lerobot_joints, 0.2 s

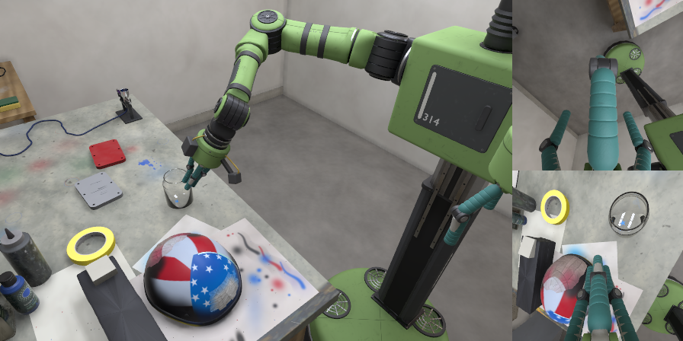R joints 103 62 -121 104 -121 66 -85, 545 -384 157, 41 -29 -86, -65 -75 -6, 13. L joints 116 49 -86 110 115 -106 66, 400 190 384, 0 0 -100, 0 -100 0, 102. Torso joints 790. Camera 801 228 708, -48 -62 -62, -80 60 1
{"right_j1.pos": 103.0, "right_j2.pos": 61.5, "right_j3.pos": -121.0, "right_j4.pos": 104.3, "right_j5.pos": -121.2, "right_j6.pos": 65.6, "right_j7.pos": -84.6, "right_grip.pos": 13, "left_j1.pos": 115.8, "left_j2.pos": 48.7, "left_j3.pos": -85.6, "left_j4.pos": 110.4, "left_j5.pos": 115.0, "left_j6.pos": -105.6, "left_j7.pos": 65.8, "left_grip.pos": 100, "t1.pos": 790.3}

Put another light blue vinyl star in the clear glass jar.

{"right_j1.pos": 102.9, "right_j2.pos": 68.9, "right_j3.pos": -120.4, "right_j4.pos": 96.8, "right_j5.pos": -114.2, "right_j6.pos": 59.5, "right_j7.pos": -98.3, "right_grip.pos": 12, "left_j1.pos": 115.8, "left_j2.pos": 48.7, "left_j3.pos": -85.6, "left_j4.pos": 110.4, "left_j5.pos": 115.0, "left_j6.pos": -105.7, "left_j7.pos": 65.8, "left_grip.pos": 100, "t1.pos": 790.3}
